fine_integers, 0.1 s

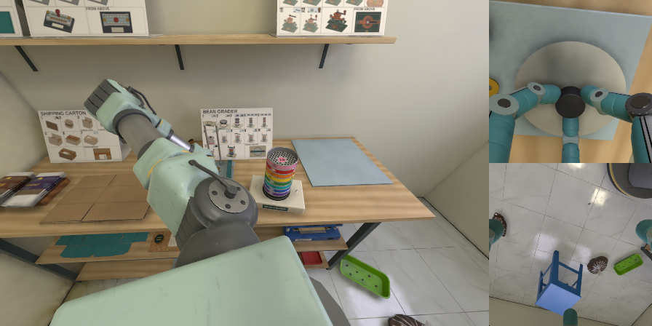R 281 -518 321, 1 0 -100, 42 91 0, 140, tips 0 -79 146, 67 39 146, -68 39 147. L 27 553 33, 0 0 -100, 30 -95 0, 24, tips 0 20 145, 17 -10 146, -18 -10 146. Base. Head 74 41. Camera 45 81 647, 21 73 -66, 96 -28 0
28071,-51753,32090,6731,30629,-32,13981,0,-7853,14631,6705,3857,14632,-6750,3875,14653,2652,55314,3341,-31036,-4808,-40,2407,0,1989,14547,1717,-988,14550,-1775,-1008,14561,0,0,0,12854,7140

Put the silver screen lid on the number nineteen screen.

28075,-51770,32080,6732,30631,-27,13955,0,-7859,14685,6708,3868,14624,-6756,3870,14693,2607,55262,4404,-31032,-4808,-38,958,0,725,14011,25,-52,13626,-72,17,13635,-4,3,-2,12826,7140
